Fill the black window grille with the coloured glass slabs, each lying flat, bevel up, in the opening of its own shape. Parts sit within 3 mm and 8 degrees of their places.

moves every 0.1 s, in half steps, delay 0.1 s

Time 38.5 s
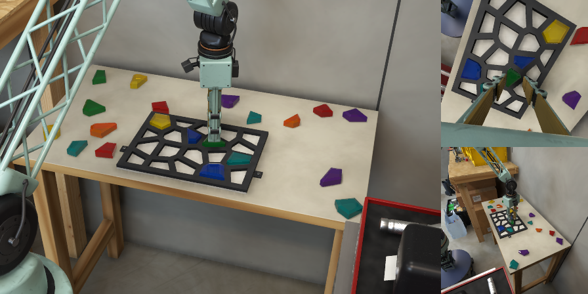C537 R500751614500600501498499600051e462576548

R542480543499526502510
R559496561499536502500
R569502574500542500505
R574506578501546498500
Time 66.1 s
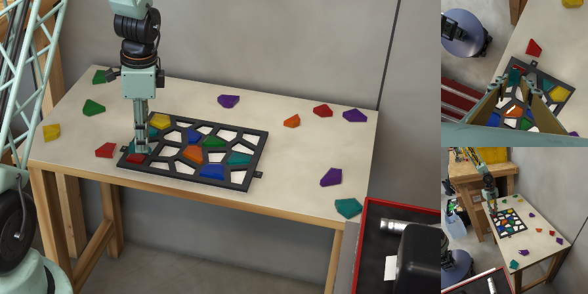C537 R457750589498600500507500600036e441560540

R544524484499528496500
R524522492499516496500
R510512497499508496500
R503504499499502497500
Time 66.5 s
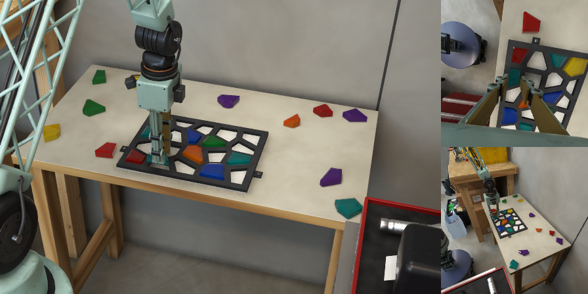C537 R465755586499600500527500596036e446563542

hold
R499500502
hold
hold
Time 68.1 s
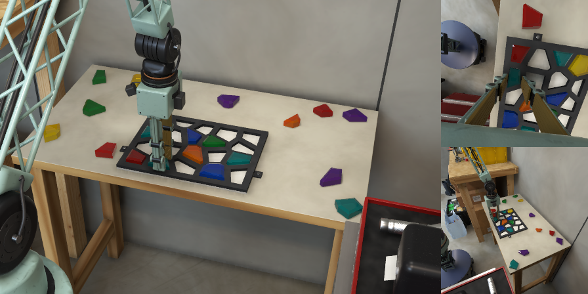C537 R465759586500600500527500596042e447566545

hold
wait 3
R500486500
R497470501
R490460503500498500500
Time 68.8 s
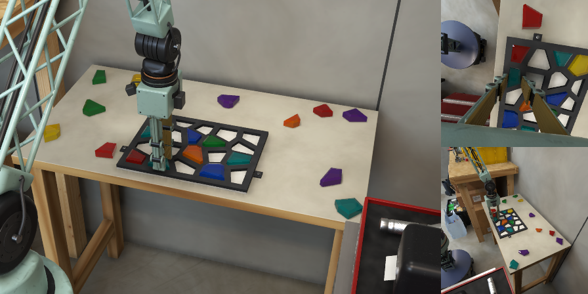C537 R465757587500600500527500596042e446563542

R478460509500494500512
R455468518500488500500
R434480530500482500523
R410492542500474500500
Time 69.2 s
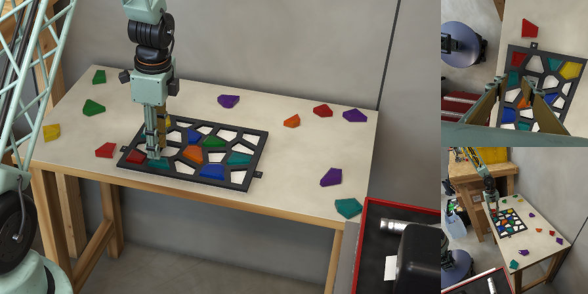C537 R458749589500600500520500598055e437559540

R394498547499470502515
R384500550499468502500
R384502550499468502500
R384500550501468503500
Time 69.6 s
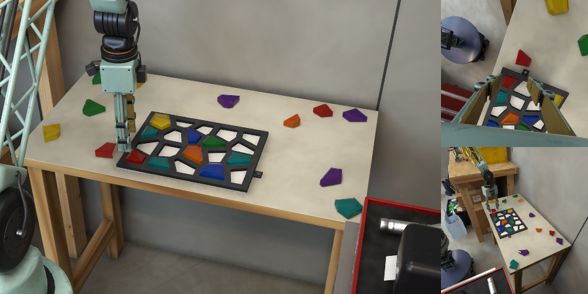C537 R435749599501600499498501600077e420560546

R384502550501468503500
R384500550501468504500
R384502550501468504500
R384506550502466505500
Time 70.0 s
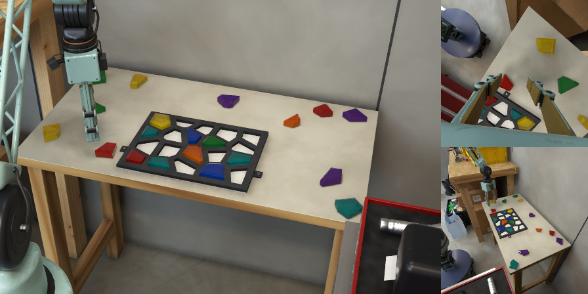C537 R409749610502600499474502596077e403563551

R387510549502468505500
R404518542502474505500
R424526534502478505500
R450526522502486505500
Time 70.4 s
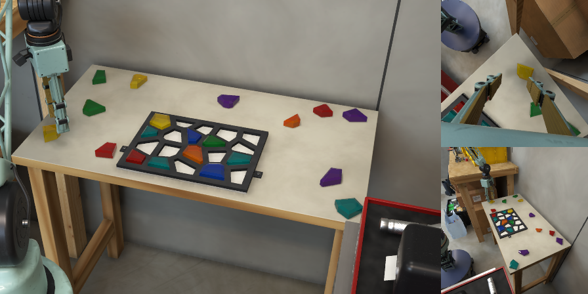C537 R387751620502600499453502588077e390569557

R468522512501492504500
R487512506
R497504503503498503500
hold
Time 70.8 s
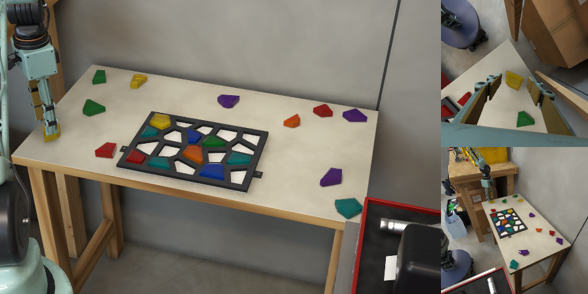C537 R381755622501600499448501585077e388571559

hold
R502510501500500500493
R502520501
R500524500
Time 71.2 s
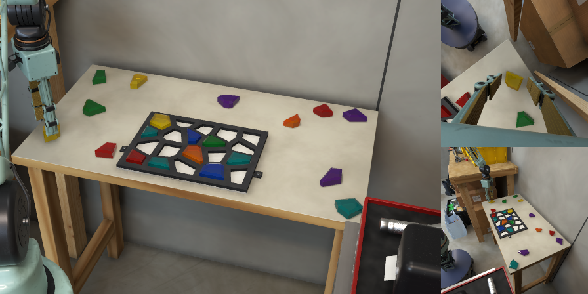C537 R381756622500600500448500585076e388572560

R500520500
R500512500
R500508500
hold
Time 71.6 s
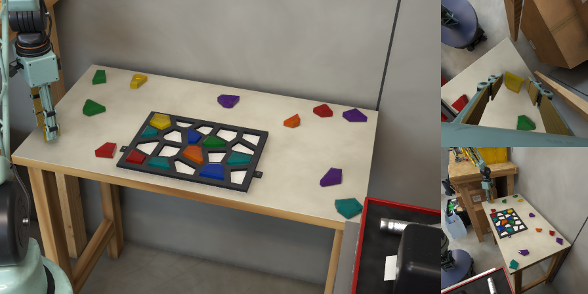C537 R381760622500600500448500585070e388574562

hold
hold
R500500500500500500473
hold
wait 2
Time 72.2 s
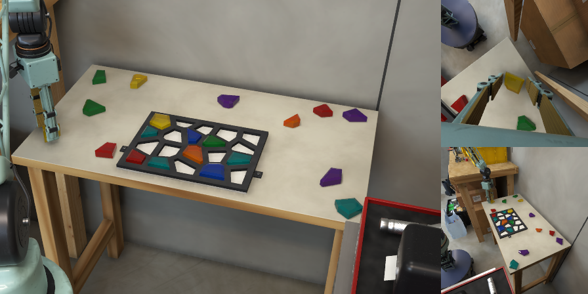C537 R381760622500600500448500585063e388575562

hold
hold
hold
hold
R500486500
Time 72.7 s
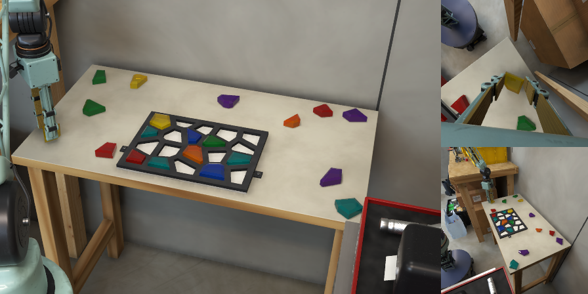C537 R381760622500600500448500585057e388574562

R502470501
R510458497500502500500
R521458495500506500500
R545462488499510502500
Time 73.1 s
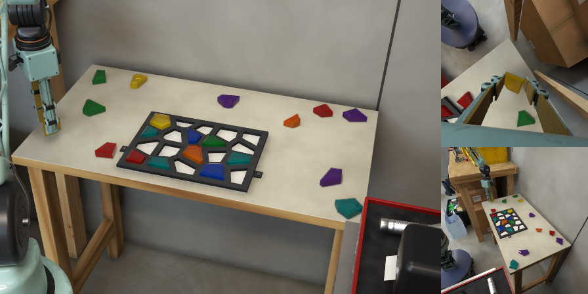C537 R383753622500600500449500586057e390569557

R567468484499514502500
R591480477498520499500
R607486475499522497500
R616492474499524497500
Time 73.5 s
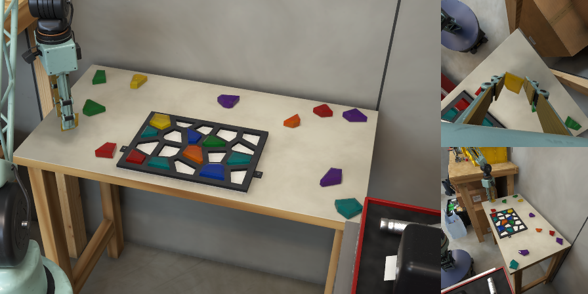C537 R402748617499600501462499592057e402564552

R616498472499524497500
R616500472499524497500
R616500472497526497500
R616500472498526495500
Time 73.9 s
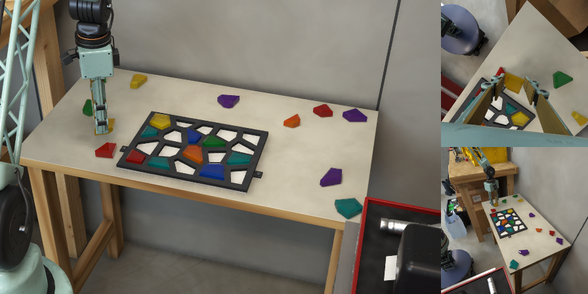C537 R428747611498600500480499598057e419563549

R616502472499524496500
R616508472499524496500
R616516474499524496500
R599524478498520495500
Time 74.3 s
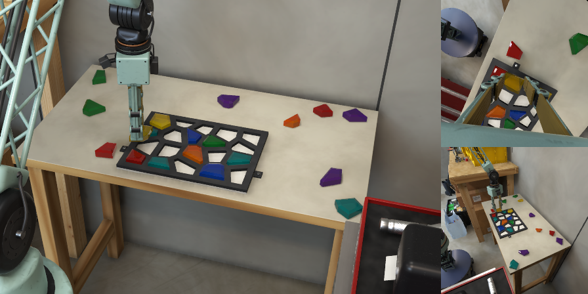C537 R453749605498600501499499600057e436564547

R577524481499516496500
R551524488499512496500
R530520494
R511512498499502497500
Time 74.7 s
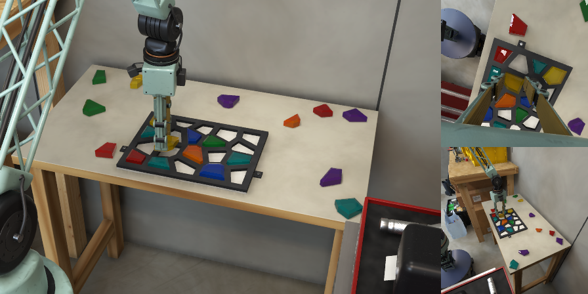C537 R466754603499600500508500600057e444567548

hold
hold
hold
R500504500
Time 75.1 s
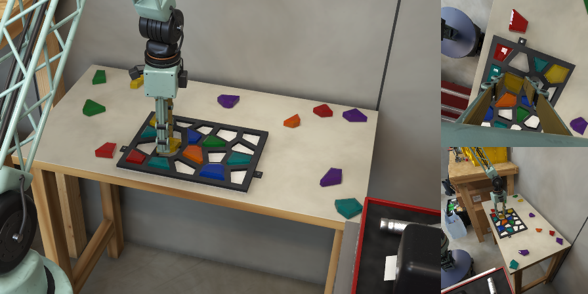C537 R466755602500600500508500600057e444568548

R500508500
R500510500
R500510500
R500510500
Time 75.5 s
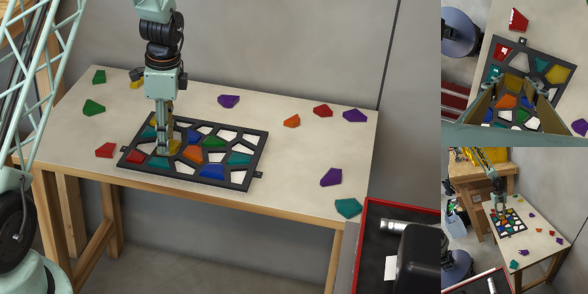C537 R466757602500600500508500600057e445569549

R500510500
R500508500
R500506500500500500510
R500502500500500500506
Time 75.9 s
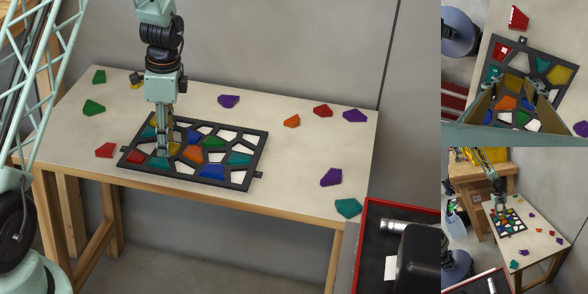C537 R466759603500600500508500600057e445571551

hold
hold
hold
hold
R500486500
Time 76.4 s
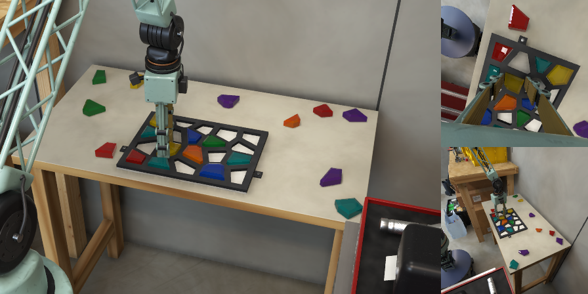C537 R466759603500600500508500600063e445570551

R497470501
R491460507500498500500
R483462517500494500507
R464470534498488499500
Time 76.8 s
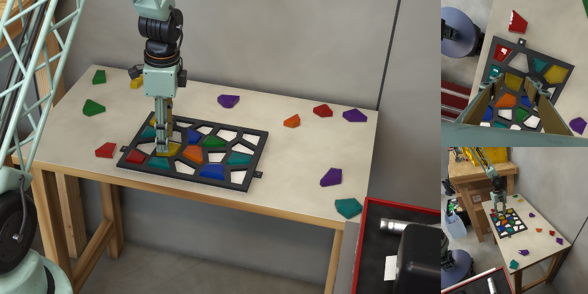C537 R465752604500600500507500600063e442566547

R446480551498484499515
R426492571500478500500
R413498583500472500510
R406500590502470501500
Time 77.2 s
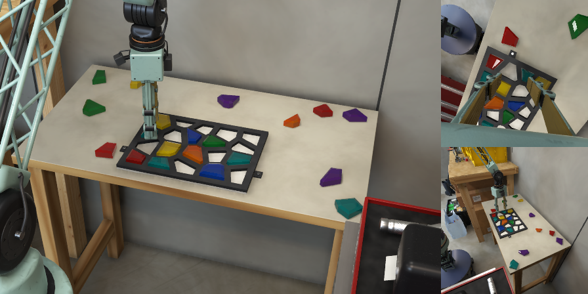C537 R452749616500600499492501600081e431568553

R406502591502468501500
R406502590501468503500
R404502591503470503500
R406506590503470503500
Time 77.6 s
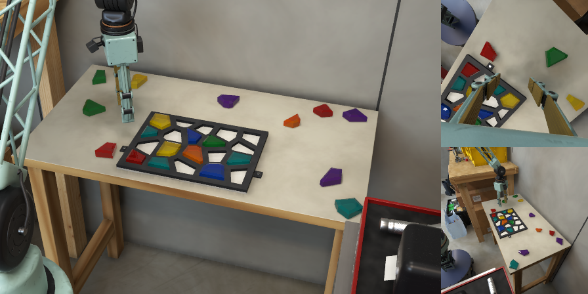C537 R431749636501600498469502595086e417575563

R409512587503472503500
R422522576505476504500
R436526560506480502500
R458524540506486502500
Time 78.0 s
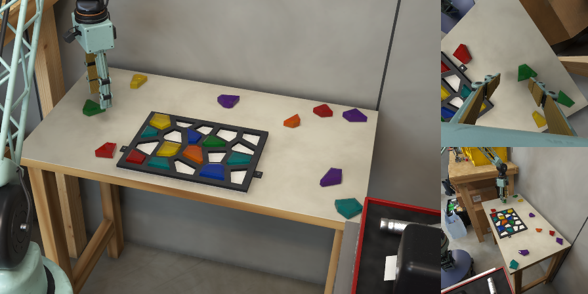C537 R412752653501600498451502587086e406585572

R477522524503492503500
R492512510
hold
R500500500504500501500
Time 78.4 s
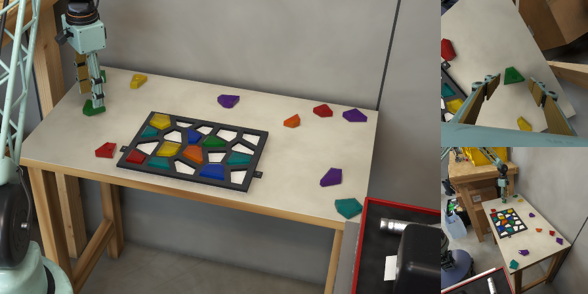C537 R407755658500600499446501584086e405588574

hold
R500502500
hold
hold
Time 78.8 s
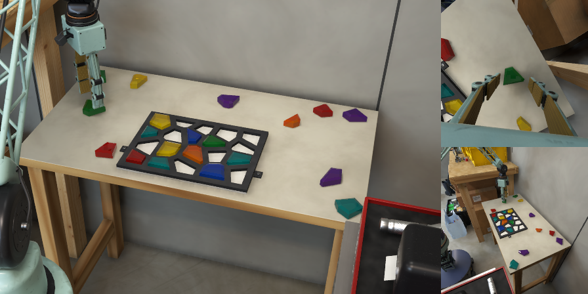C537 R407755658500600500446500584086e405588574

R500508500500500500493
R500518500
R500522500
R502520501
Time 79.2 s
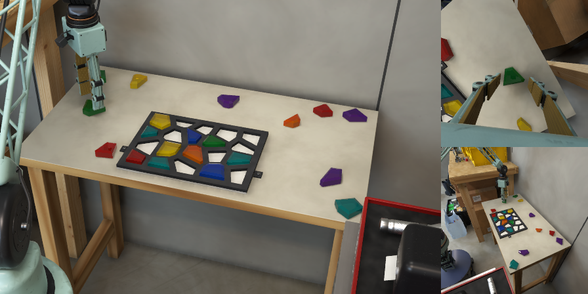C537 R407758658500600500446500584079e405589575

R502512501
R500508500
hold
hold
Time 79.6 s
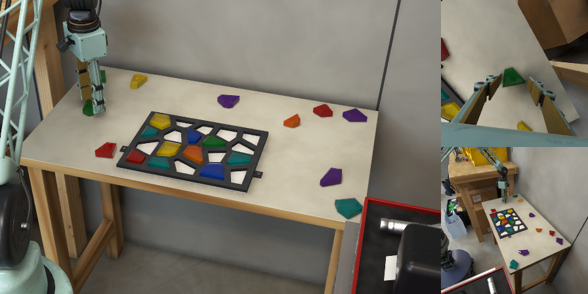C537 R408760657500600500446500584079e405591576

hold
R500500500500500500473
hold
hold
hold
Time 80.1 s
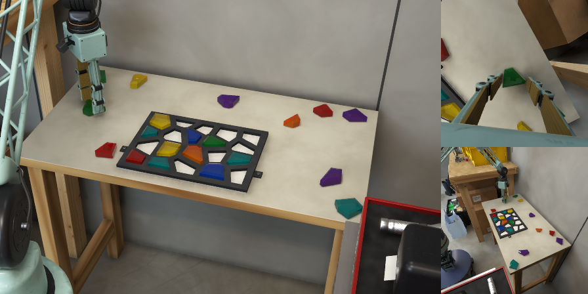C537 R408761657500600500446500584065e405591576

hold
hold
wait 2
R500486500
R500470500
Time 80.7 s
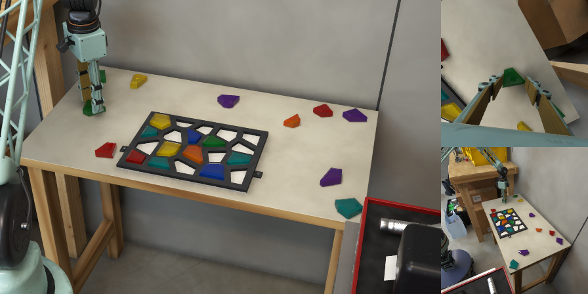C537 R408760658500600500446500584065e405590575

R506458494500504500500
R516458485500510500500
R529462468497522501500
R543468452497532501500
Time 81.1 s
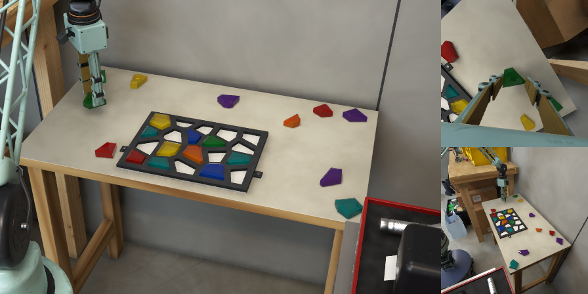C537 R411751654500600501454499589065e407583570

R561478437498544499500
R572484424498554499500
R578492418498556499500
R578496418496556501500
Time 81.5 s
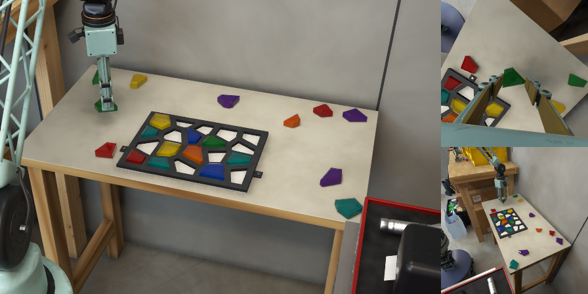C537 R426747638500600502490498599065e416573561

R576500419496558501500
R576502419496556499500
R576508419496556499500
R575516421496556499500
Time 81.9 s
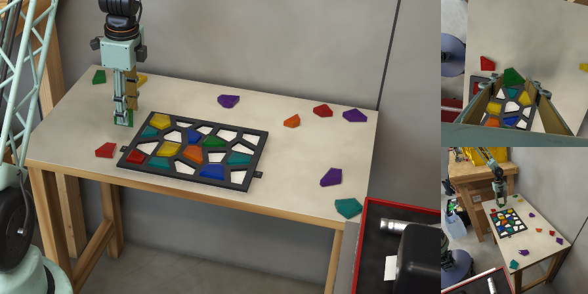C537 R443748620499600502534499594065e428567553

R565524432496548499500
R551524446496538499500
R534522465495524496500
R520520480497514497500
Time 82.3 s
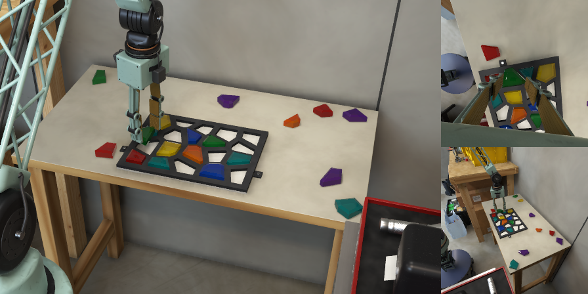C537 R455753608499600501560500580065e436567550

R507512492
hold
R500500500498500499500
R500500500
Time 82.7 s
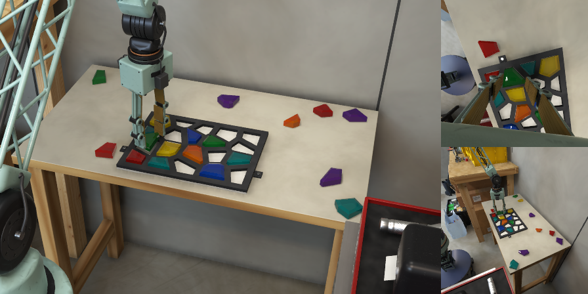C537 R456755607500600500562500578065e437568551

hold
hold
R500502500
R499508502500502500500
R499510502
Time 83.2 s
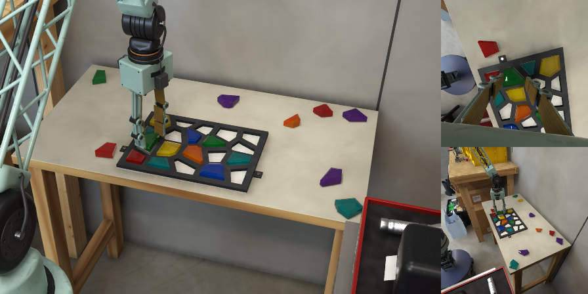C537 R456756607500600500563500578065e437569552

R500510500
R500508500
R500510500
R500508500
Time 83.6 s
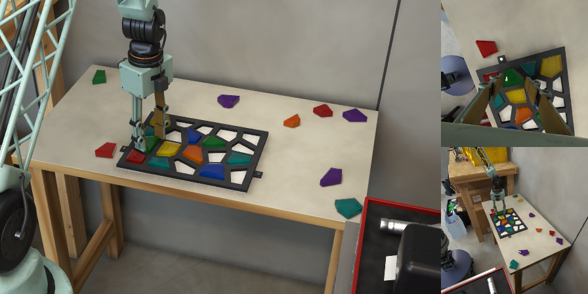C537 R455758607500600500563500578065e438570553

R500506500502500501510
R500502500500500500506
R500500500500500500500
hold
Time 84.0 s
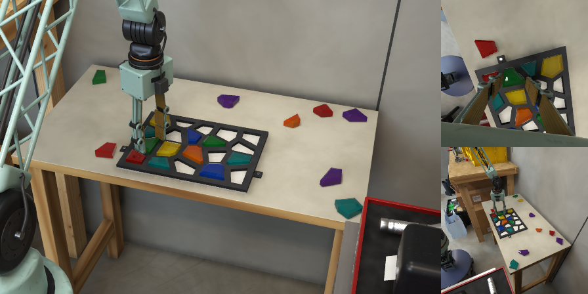C537 R455759608500600500563500578071e438571554

hold
hold
R500486500
R498470499
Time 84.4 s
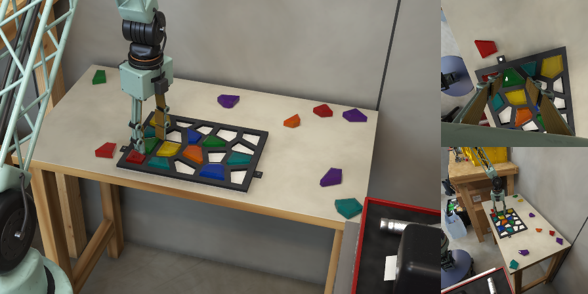C537 R456758607500600500563500578071e438570553

R491460497500496500500
R480462497500490500500
R459470496500480500500
R439480493498470499500
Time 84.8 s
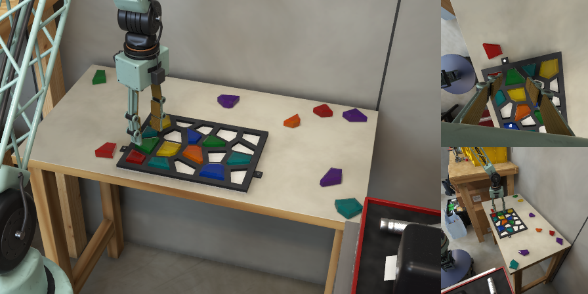C537 R451750607500600501556499583071e433564548

R416494491498460499500
R402506490499452502500
R410516489499456502500
R429524491499466502500
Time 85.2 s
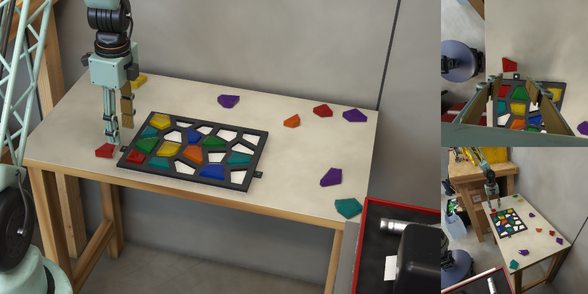C537 R432751604501600500527499596071e421562549

R453526496499478504500
R473520499499486504500
R488512498
hold
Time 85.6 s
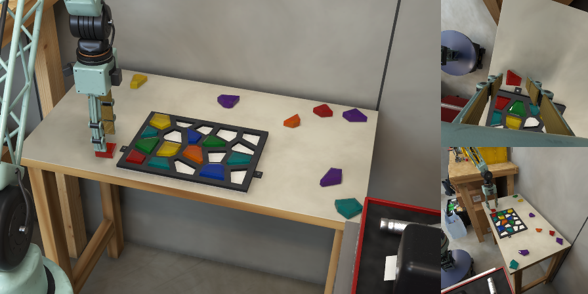C537 R424755604501600500515500599071e416564552

hold
hold
R502510501500500500491
R502520501
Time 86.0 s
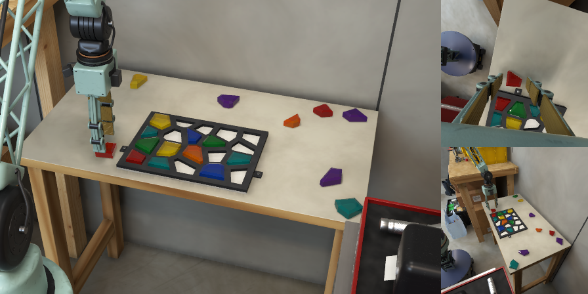C537 R424756603500600500515500599071e417565552

R500524500
R501518498
R500512500
R500510500
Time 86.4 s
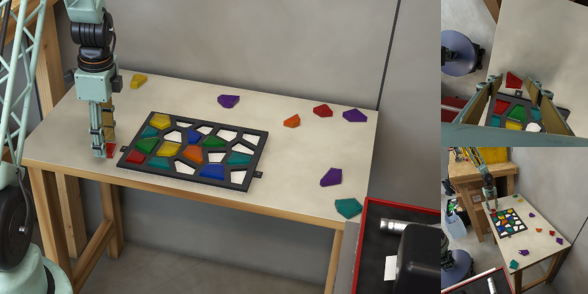C537 R424760603500600500515500599067e417568555

hold
hold
hold
R500500500500500500473
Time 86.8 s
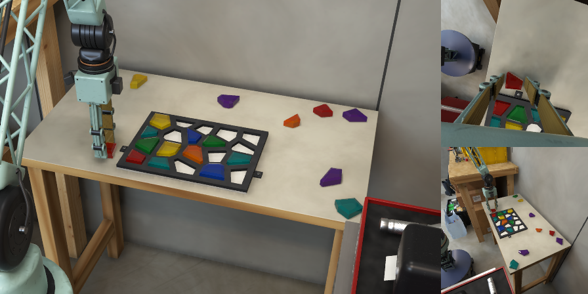C537 R424761603500600500515500599062e417568556

hold
hold
hold
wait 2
R500486500
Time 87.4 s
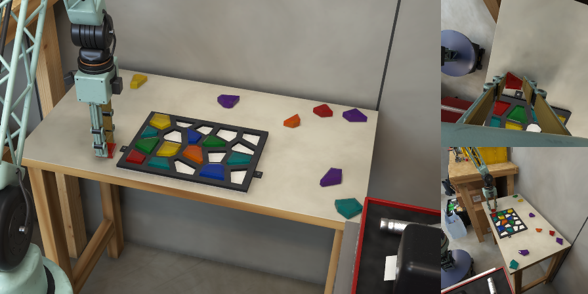C537 R424761603500600500515500599049e417568556

R502470501
R505460498500494500500
R511458498500484500500
R522462497500472500500
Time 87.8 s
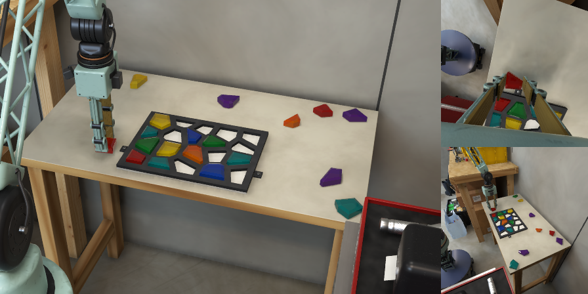C537 R425754603500600500511500599049e418563550

R535468498500458500500
R546478495498444499500
R555486494498434499500
R559494496500430500500
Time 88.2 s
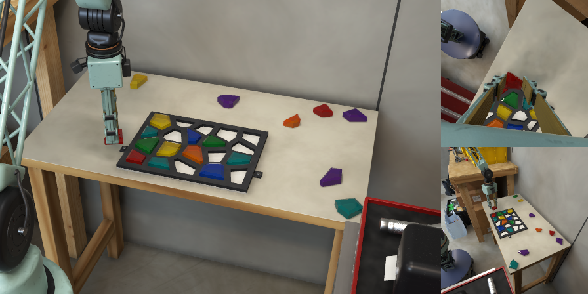C537 R434748602500600500475500597049e423560546

R559498496501430498500
R557500495501430498500
R558500493499428497500
R560500494499428497500
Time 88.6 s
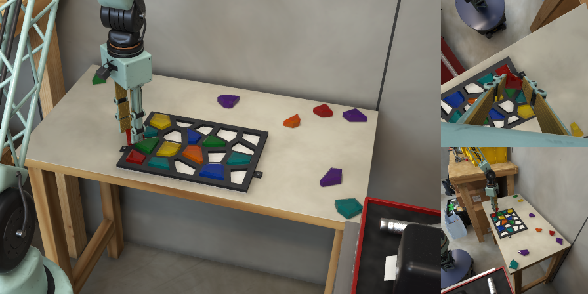C537 R446747601499600500429499570049e432561544

R558500493501430498500
R558498493501430498500
R559498496501430498500
R557500495501430498500
